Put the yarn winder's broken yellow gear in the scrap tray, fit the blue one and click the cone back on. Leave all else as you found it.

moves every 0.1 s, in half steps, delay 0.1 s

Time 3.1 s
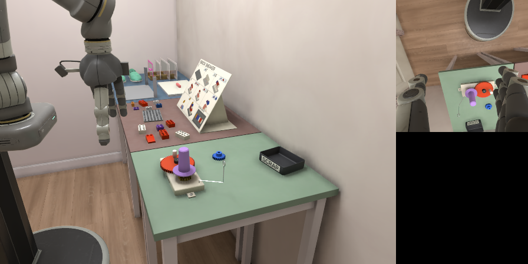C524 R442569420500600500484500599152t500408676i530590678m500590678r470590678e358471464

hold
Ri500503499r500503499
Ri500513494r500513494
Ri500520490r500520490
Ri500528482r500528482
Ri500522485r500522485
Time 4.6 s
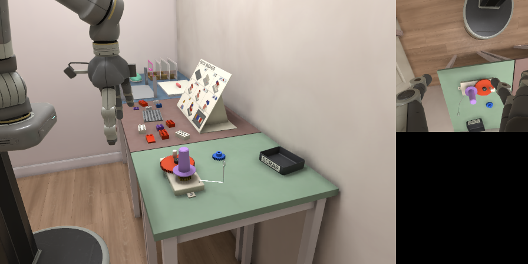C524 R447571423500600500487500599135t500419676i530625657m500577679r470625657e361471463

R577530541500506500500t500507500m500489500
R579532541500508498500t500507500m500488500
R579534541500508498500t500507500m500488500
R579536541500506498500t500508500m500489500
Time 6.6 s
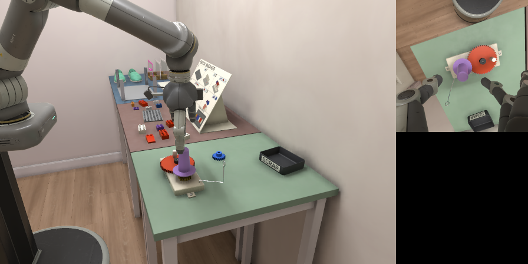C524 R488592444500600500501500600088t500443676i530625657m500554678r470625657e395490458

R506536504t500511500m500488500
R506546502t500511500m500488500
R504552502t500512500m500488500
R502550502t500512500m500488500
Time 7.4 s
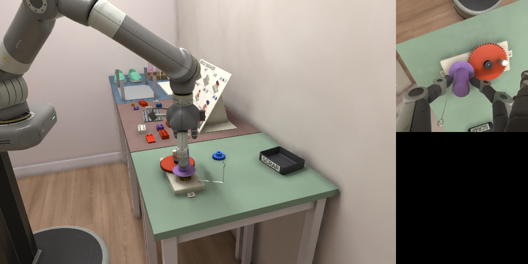C524 R489609445500600500501500600036t500468676i530625657m500527678r470625657e401496456

Rt500506499m500499499
Rt500511496i500496503m500483493r500496503
Rt500521490i500493506m500466483r500493506
Rt500529486i500493506m500455476r500493506
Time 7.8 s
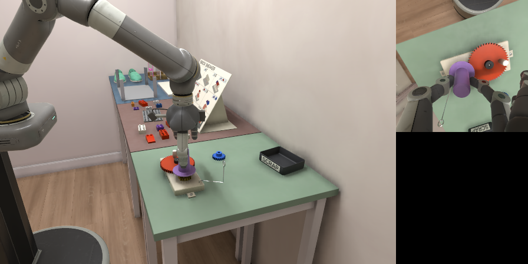C524 R489609445500600500501500600029t500472677i530623658m500525678r470623658e401496456

R500498502i500492506r500492506
Rt500530487i500492506m500456477r500492506
R500496502i500492506r500492506
R500486502i500492505r500492505
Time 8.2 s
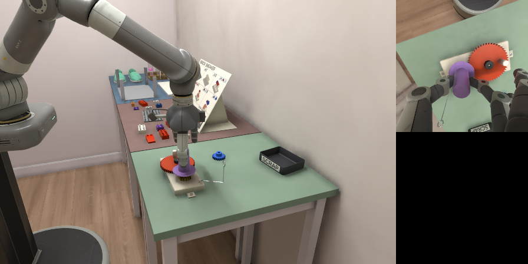C524 R489609445500600500501500600027t500473676i530614666m500523677r470614666e401496456

R500474502i500492505r500492505
R500462500i500492505r500492505
R500456500i500492505r500492505
R500452500i500492504r500492504
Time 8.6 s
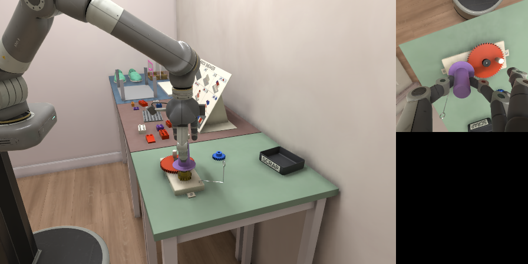C524 R489603445500600500501500600027t500473675i530604672m500524677r470604672e400494457

R500452498500502500500
R498462484500508500500
R494478466500516500500i500496502r500496502
R489496444500526500500
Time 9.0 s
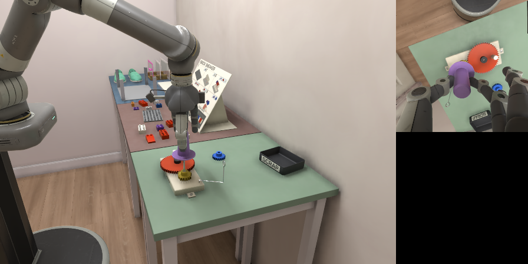C524 R489594443500600500506500600027t500473675i530597675m500524677r470597675e397491458

R487510426500534500500
R487526416500536502500
R485534414500536500500
R485544418500536500500
